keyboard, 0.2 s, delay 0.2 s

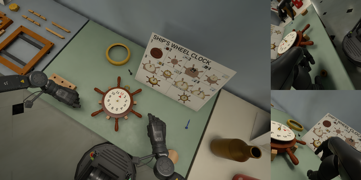R 108 692 70, -9 87 49, 2 -49 87, 30, tips 14 16 125, 15 77 125, 6 43 74, -10 40 66, -22 39 59. L -295 751 166, 1 100 -4, -93 2 37, 20, tips 17 -22 106, 17 -72 108, 6 -44 75, -10 -40 66, -22 -39 60. Base. Camera 788, 6 95 32, 100 -6 0

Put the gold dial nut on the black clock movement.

R> x1 L> f1
